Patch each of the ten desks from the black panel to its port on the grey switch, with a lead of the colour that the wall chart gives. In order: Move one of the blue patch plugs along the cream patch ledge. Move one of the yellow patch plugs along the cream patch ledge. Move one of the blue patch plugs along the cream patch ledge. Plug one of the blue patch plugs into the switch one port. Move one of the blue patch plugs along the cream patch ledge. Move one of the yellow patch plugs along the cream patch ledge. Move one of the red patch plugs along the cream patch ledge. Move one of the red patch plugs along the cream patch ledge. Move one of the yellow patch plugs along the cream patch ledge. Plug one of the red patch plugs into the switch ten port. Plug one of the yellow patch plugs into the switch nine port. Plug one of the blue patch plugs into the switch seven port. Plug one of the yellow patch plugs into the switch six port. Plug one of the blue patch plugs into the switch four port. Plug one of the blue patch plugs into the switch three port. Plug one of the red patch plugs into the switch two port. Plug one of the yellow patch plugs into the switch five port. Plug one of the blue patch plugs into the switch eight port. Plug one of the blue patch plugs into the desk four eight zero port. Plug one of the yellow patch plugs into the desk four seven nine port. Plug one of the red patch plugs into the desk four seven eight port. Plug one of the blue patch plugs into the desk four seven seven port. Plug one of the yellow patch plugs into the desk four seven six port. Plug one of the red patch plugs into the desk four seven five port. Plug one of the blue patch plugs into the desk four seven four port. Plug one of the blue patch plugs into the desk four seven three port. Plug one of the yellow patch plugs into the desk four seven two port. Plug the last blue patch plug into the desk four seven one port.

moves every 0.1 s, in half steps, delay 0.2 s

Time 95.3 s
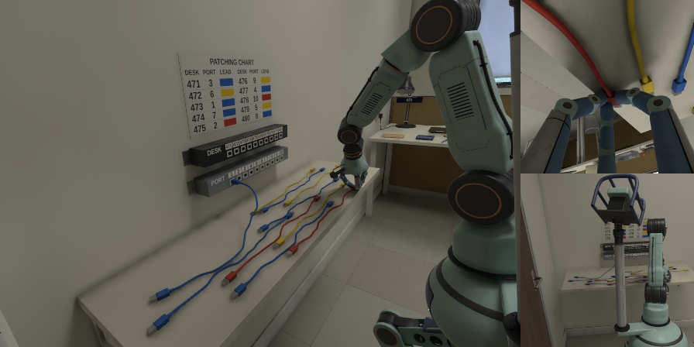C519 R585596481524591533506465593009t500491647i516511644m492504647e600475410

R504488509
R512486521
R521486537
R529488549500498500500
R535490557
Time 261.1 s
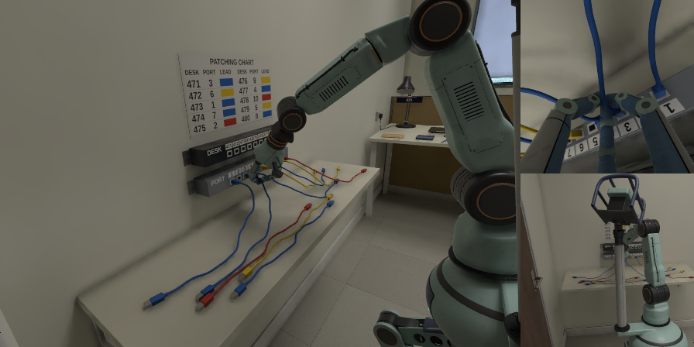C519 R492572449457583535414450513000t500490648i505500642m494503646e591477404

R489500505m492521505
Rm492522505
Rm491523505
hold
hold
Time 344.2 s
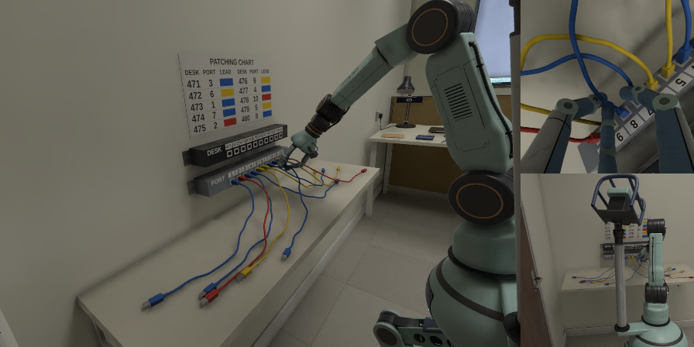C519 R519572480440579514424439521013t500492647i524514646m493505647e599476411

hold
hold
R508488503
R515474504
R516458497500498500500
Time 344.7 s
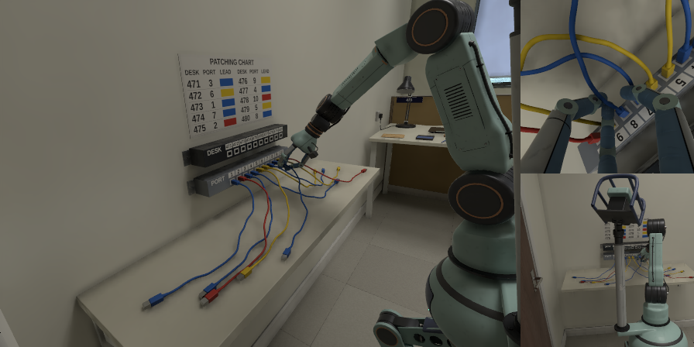C519 R519572480440579514424439521014t500492647i524514646m493505647e599476411

R510450484499492498500
R503470468501480497500
R495492456503470497500
R490506450504466494500
R490508445504466494500
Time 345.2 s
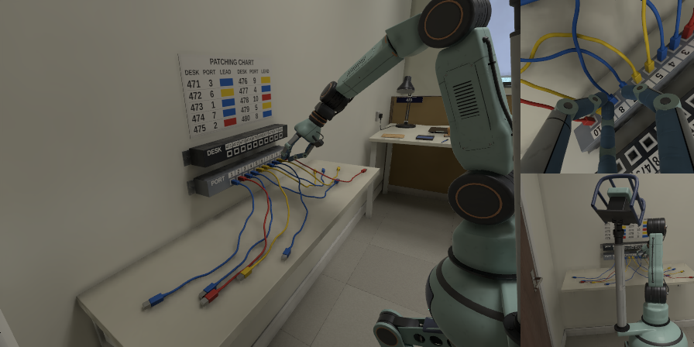C519 R522563477440579510422439515015t500492647i526515647m493505647e603474406

R490508443504466494500
R490508445505464496500
R489508448505464496500
R490508445505466496500
R490508445505466496500
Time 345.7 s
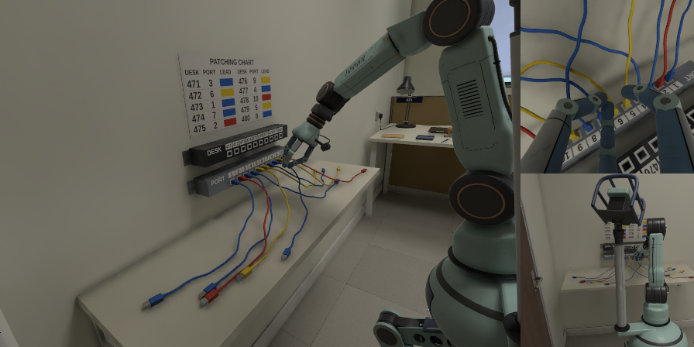C519 R519565461443582495419443486015t500492647i526515647m493505647e603473404

R490510445505466496500
R489512446505464498500
R489510446505464498500
R490510445505466498500
R490510443505466498500
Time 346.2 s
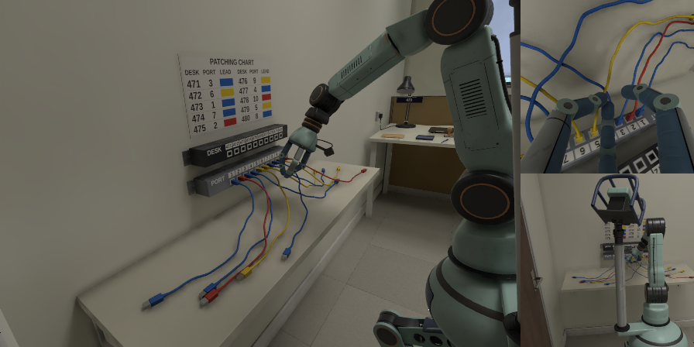C519 R517568444451585481428448454015t500492647i526515647m493505647e602473403

R490510443505466498500
R490510443504464500500
R490510443504464500500
R490510443506466499500
R488510444507466501500
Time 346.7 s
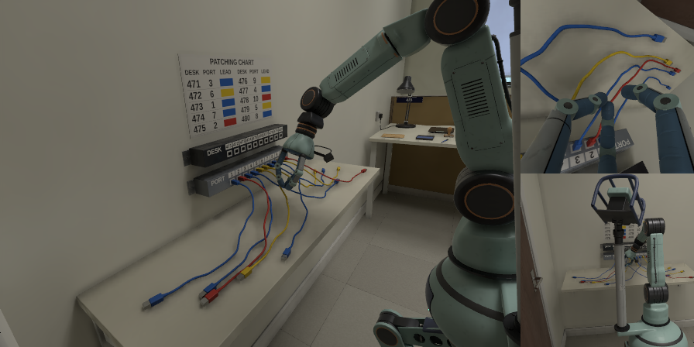C519 R514571428460587471446452430015t500492647i526515647m493505647e601474403

R490510443505466502500
R490510443505466502500
R489510441505466502500
R491510441505466502500
R491510441505464502500
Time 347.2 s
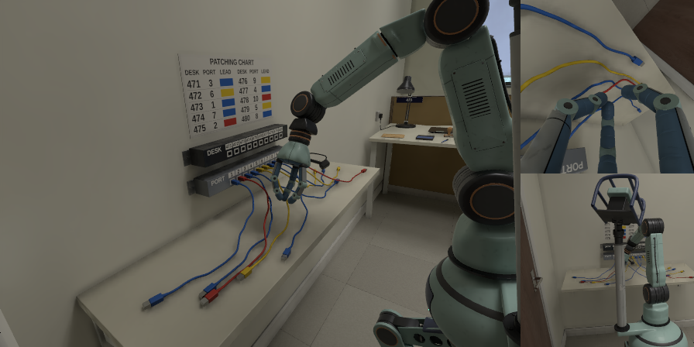C519 R512573414469589466470457415015t500492647i526515647m493505647e599474402

R491510441506464504500
R491512441504466505500
R492518449503470503500
R493524459503476503500
R496530476501486502500
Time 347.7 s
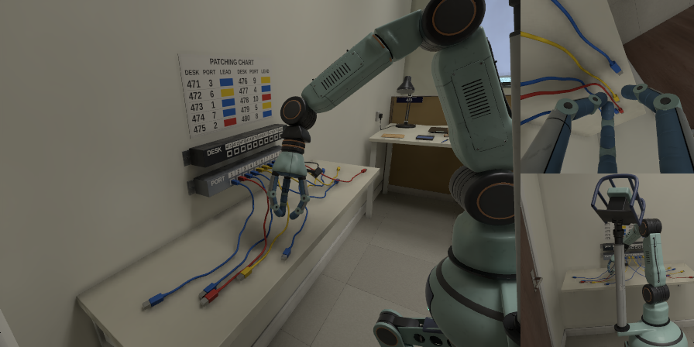C519 R510576397479590462501462408015t500492647i526515647m493505647e595475401

R500532491
R500520500
R501506502500500500500
hold
R500500500
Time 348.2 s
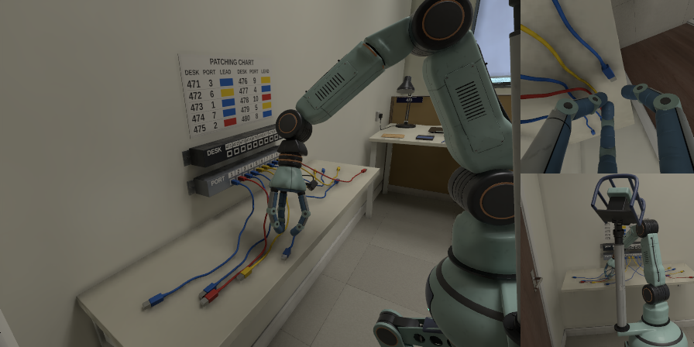C519 R509583392482591461512463408015t500492647i526515647m493505647e590477402

R500502500
R500510500
R501522497
R501536497503500501500
R501544497
R502542499502502499500
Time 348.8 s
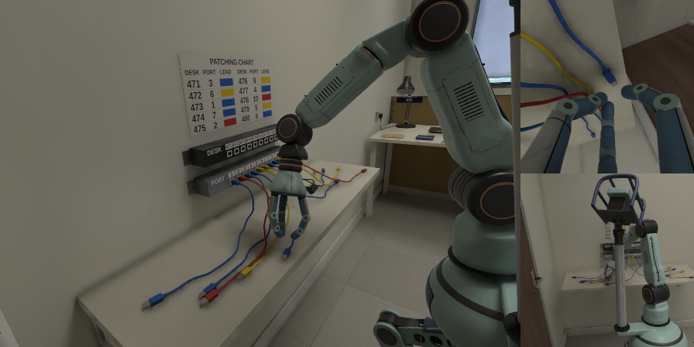C519 R509587391482591462512463408015t500492647i526515647m493505647e589477402

R502536499
R500524500
R500514500
R500506500
hold
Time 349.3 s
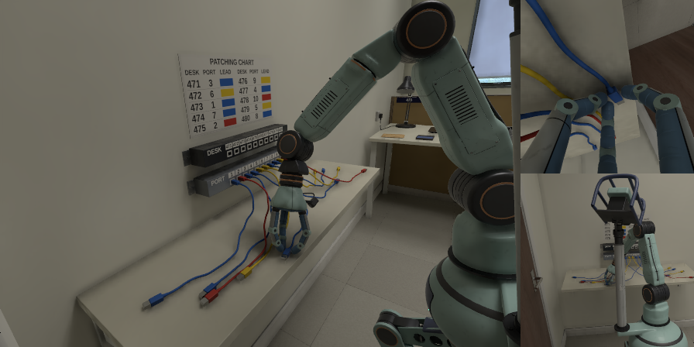C519 R509596391482591463511464407015t500492647i526515647m493505647e583480403

hold
Rt500500501i492495502
Ri484490494
Ri483490492
Rt500499500i483490491m500499499
Ri484490491m502499499
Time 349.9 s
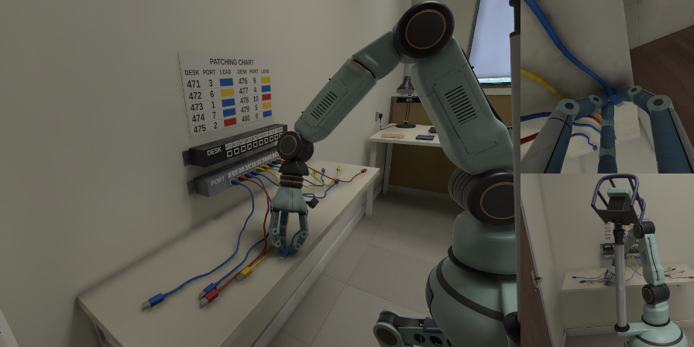C519 R509596391482591463511465407009t500492647i518511646m492504647e583480403

Ri485488491m503500498
Rt500500499m505501498
Rt500501499m507502498
Rt500503498i486489491m508503497
Rt500505498m509504497
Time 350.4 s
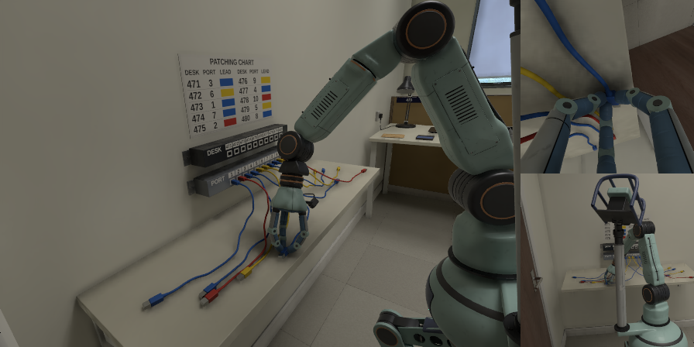C519 R509596391482591463511464407009t500490647i516510645m492503647e584480403

hold
hold
R500498500
R499492498
R499478498
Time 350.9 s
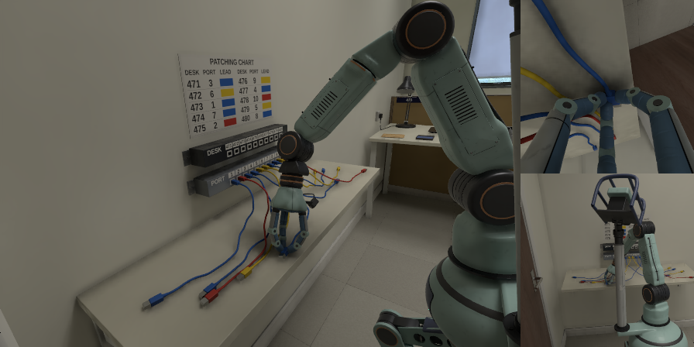C519 R509596391482591463511464407008t500491647i516510645m492503646e583480403

R501466502
R503456512501504502500
R507450525501512502500
R512454545502522504500
R515462563502530505500
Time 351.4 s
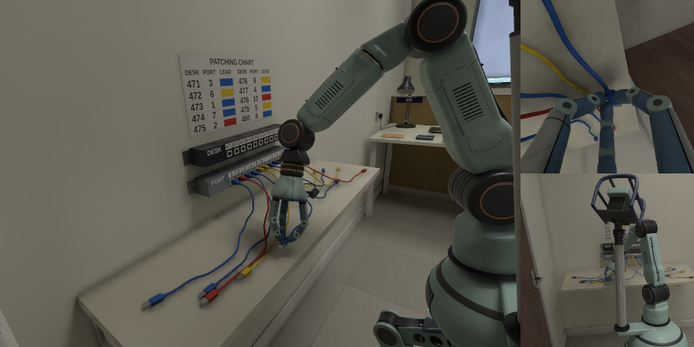C519 R510588393480591464509465407009t500490647i516510645m493503646e588478402

R520464572502534505500
R520464574502536505500
R520466574504536505500
R519466575504536505500
R518466573504534505500
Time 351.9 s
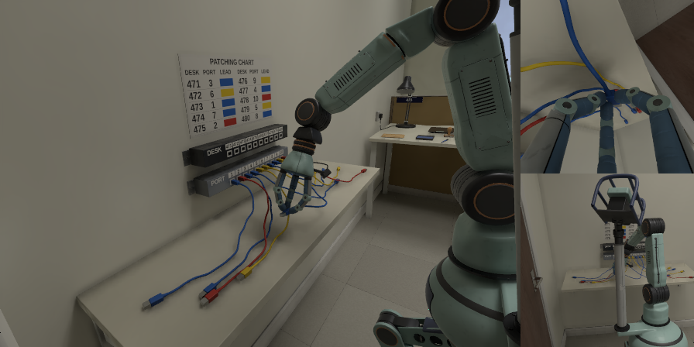C519 R514576413465590475480467408009t500490647i516510645m493503646e604472400

R518464573506534504500
R520464574506536504500
R520464572505536502500
R520466572507536501500
R517466571508536503500
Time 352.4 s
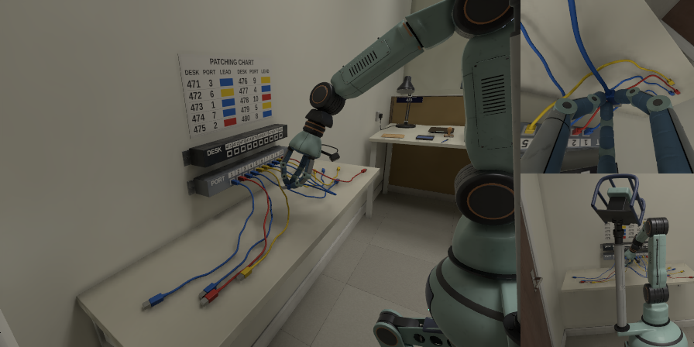C519 R519567432456589490454468417009t500490647i516510645m493503646e610471396

R517466571508536503500
R520466572507536501500
R519466571505536502500
R516466570507536501500
R517466571506536499500
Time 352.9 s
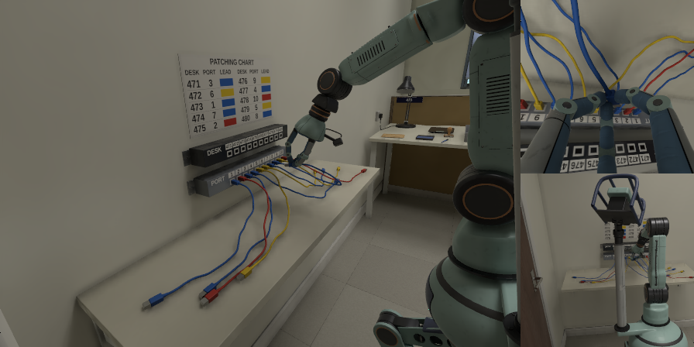C519 R524558452454588510430471435009t500490647i516510645m493503646e613470393

R517466571506536499500
R517466571508536499500
R516466570508536499500
R516466570506536499500
R515468568506534499500
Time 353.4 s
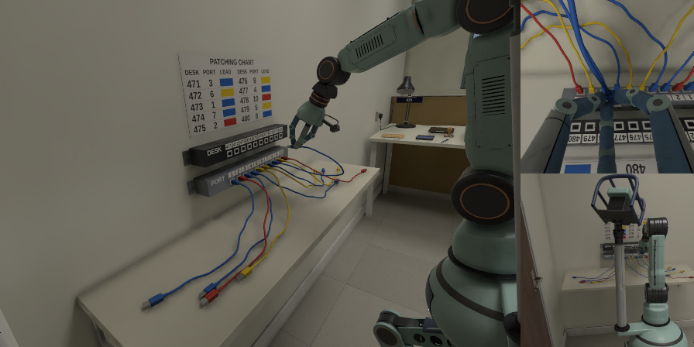C519 R529548472461587530412474461009t500490647i516510645m493503646e612470394

R510474566508532499500
R501484556505528498500
R488502547504518498500
R479516536504508498500
R478520523502504499500
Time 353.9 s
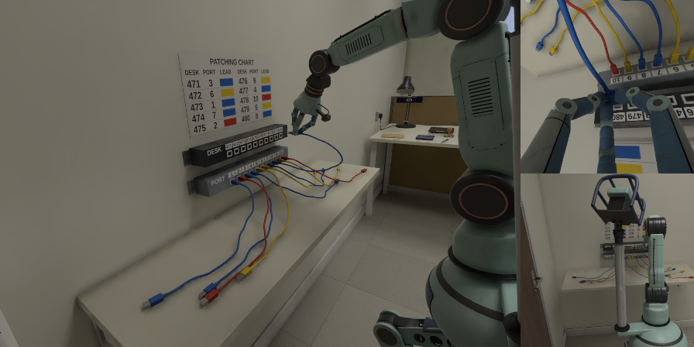C519 R531541490473586543404476487009t500490647i516510645m493503646e607472399

R482518513
R490510507
hold
R500500500
hold
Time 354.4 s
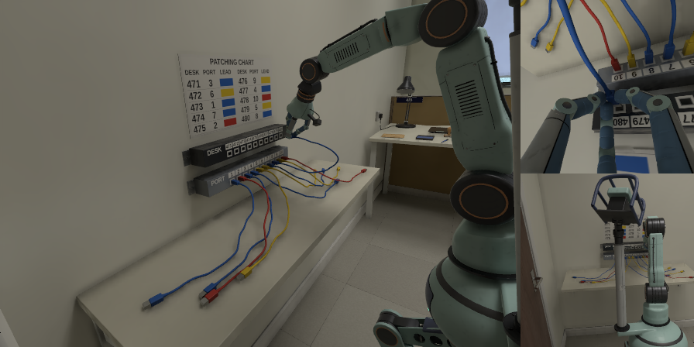C519 R527545495474586545403477489009t500490647i516510645m493503646e601474405

hold
R495500504503502501500
R490500507504506500500
R488500508504506498500
R488500508502504499500
R490498507
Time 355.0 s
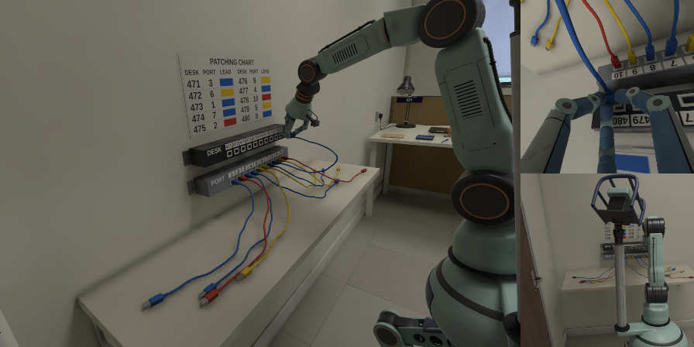C519 R525546496476585548403477492009t500490647i516510645m493503646e600474406

R492500506
R494500505
R493500503t500503499m501501500
R491500504t500505499m501502501
R491500504t500507498m501504501
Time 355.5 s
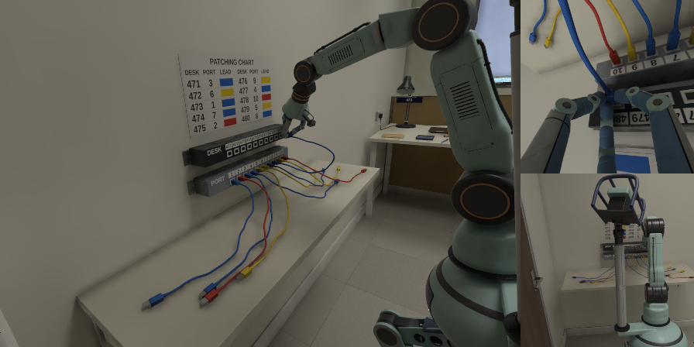C519 R523545498476585548403477492008t500490647i516509645m493503646e599475407

R492502506t500511496m502506502
R492502506t500514494m504508501
R492502506t500517491m505509500
hold
R496502502
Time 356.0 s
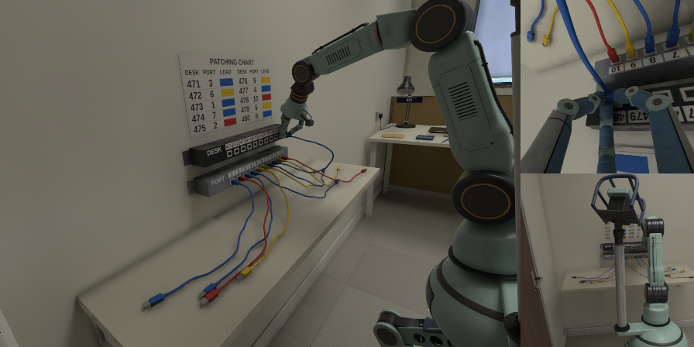C519 R522545498476585548403477492008t500490648i516508644m492503648e597476408

R499502498t500501499m501500499
R499502498t500502498m502500498
Rt500503497m503499497
Rt500507495m505501497
Rt500510494m507503497
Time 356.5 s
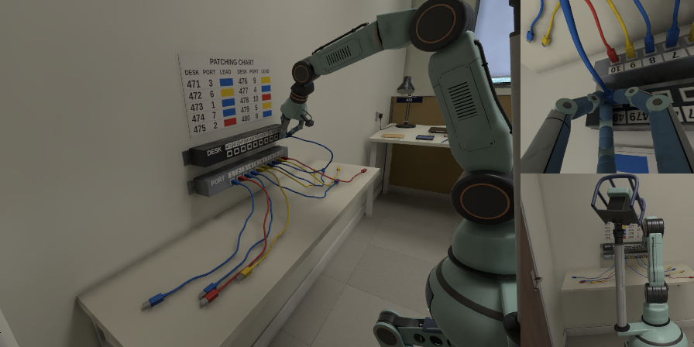C519 R522545498476584548403477492009t500489648i516508644m491503647e598476408

Rt500512494m509504498
hold
hold
hold
Rt500502500i499499498m502501500
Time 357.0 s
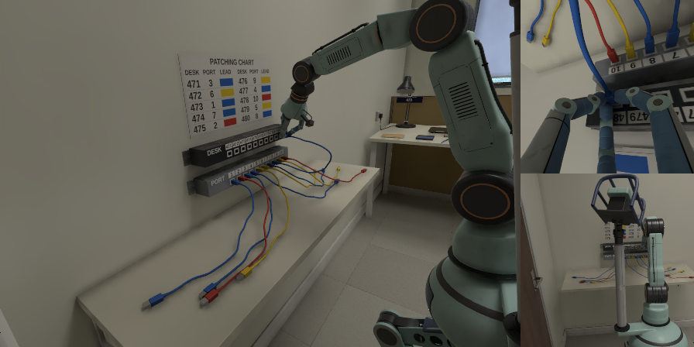C519 R522545498476584548403477492009t500491646i516509644m492503647e598476408

Rt500503500i509505499m503501500
Rt500504500i508505498m504502500
Rt500506499i509505499m505502500
Ri502501500m504503499
Rt500502499i498499502
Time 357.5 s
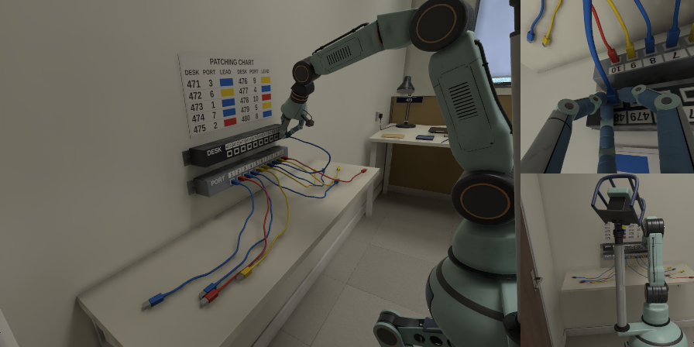C519 R522545498476584548403477492012t500492648i523514643m493504647e598476408

Rt500500499i496497502m504502498
Rt500499499i496498501m503502498
Rm503501498
Rm503501498
R499500498
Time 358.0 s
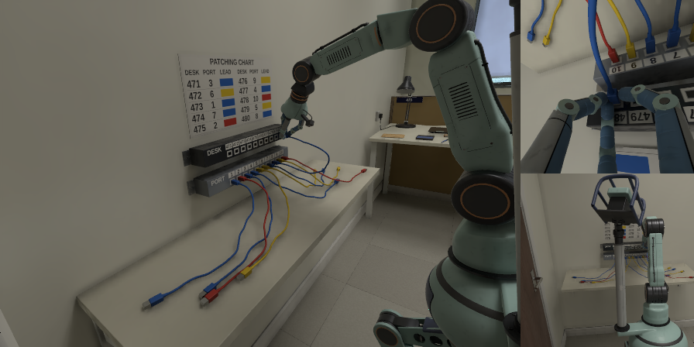C519 R522545498476584548403477492011t500492647i521512644m493504646e598476408

Rm503501499
R501500497m504501500
R506498495497502503500
R512496492494502507500m505500500
R519500489487506515500m505499499
R523506487480508520500m504498499
R523510492477506521500m503498498
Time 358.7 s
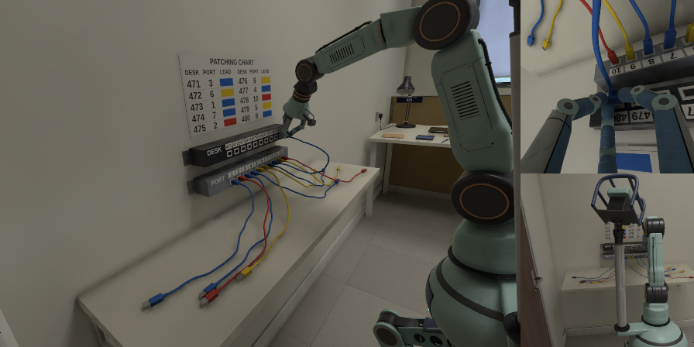C519 R525545496472585544404471496011t500492647i521513644m494505647e600474406

R514512496474504520500m501497497
R507516501474504520500i500499501m499499499
R503516503476502520500i499499502
R499516498487504515500
R495514494498508510500m499500500
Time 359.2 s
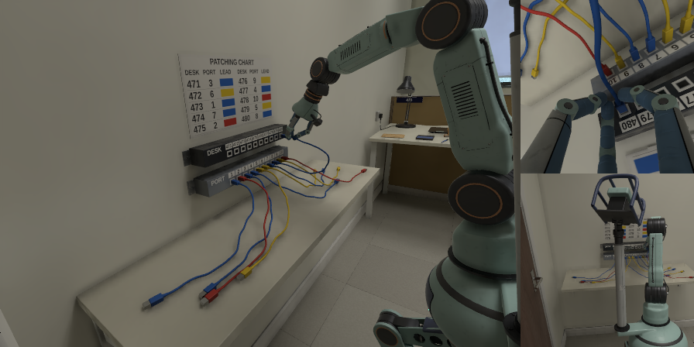C519 R528548495459587528411455508011t500491647i521512645m494504646e602474407

R495512489501508508500
R496508491502508505500
R498504496
hold
hold
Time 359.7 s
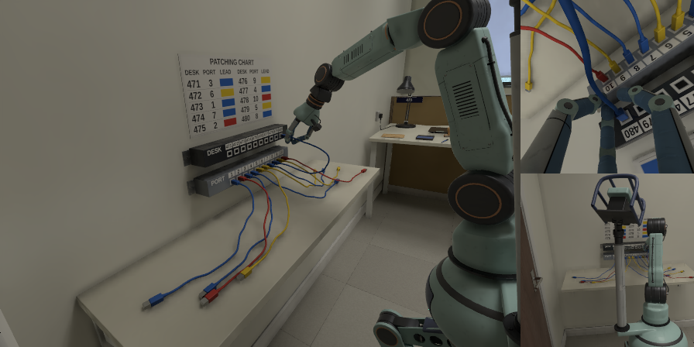C519 R527551493454584529416448515011t500491647i520512646m493505647e602474406

Ri490494500
Ri487492496
Ri486492495
Ri486492493
Ri490494495
hold
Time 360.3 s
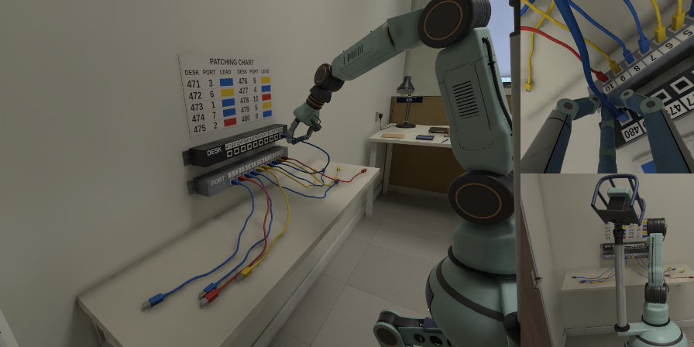C519 R527551493454584529416448515002t500491647i508505644m493505647e602474406

hold
hold
hold
R496494500
R493490499499500498500
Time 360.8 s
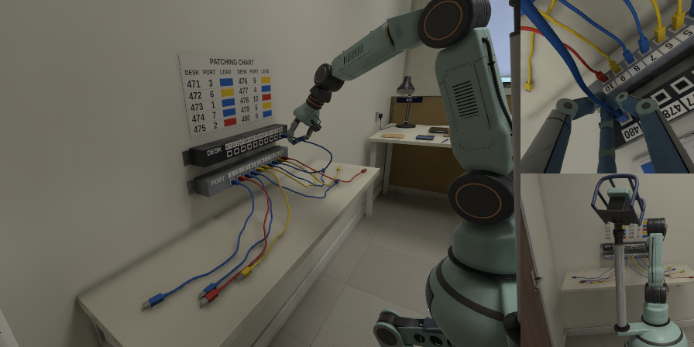C519 R527551493454584529416448515000t500491647i504502642m491504647e602474406

R493490499m502500499
R496492500m504502499
R496494502m506504500
R495494502m507506500
Rm508509500
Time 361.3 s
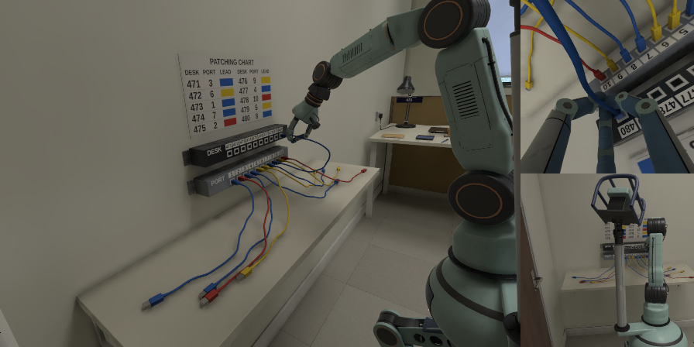C519 R526549493454584528415449515000t500490647i504501642m492502646e602474406

Ri493498496m507511499
Rm507513499
Rm505514498
Rm504515498
R494496501m503515499
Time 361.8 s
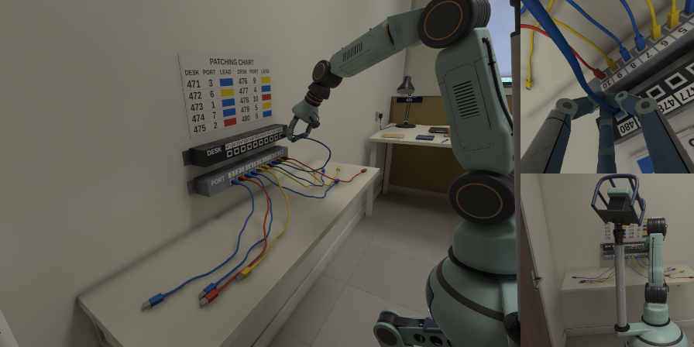C519 R526549493455584528415449515000t500490648i505501643m494502646e602474406

R494494501m502515501
Rm502516503
Rm503515503
R490496502m504514503
R489498505m503515503
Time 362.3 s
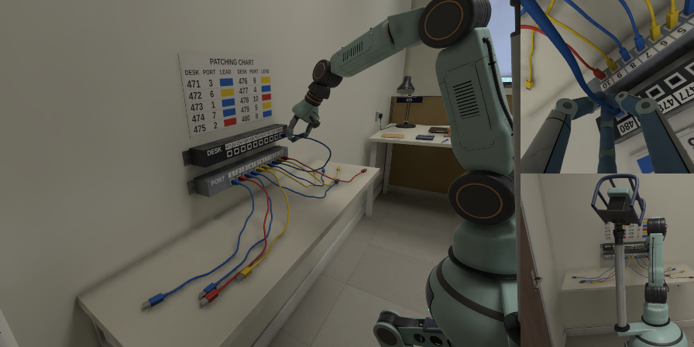C519 R526549493455584528415449515000t500490648i505501643m494504645e602474406

R487498506m501516503
Rm499518503
R487502506m497519503
R490504507m494521503
R490504507
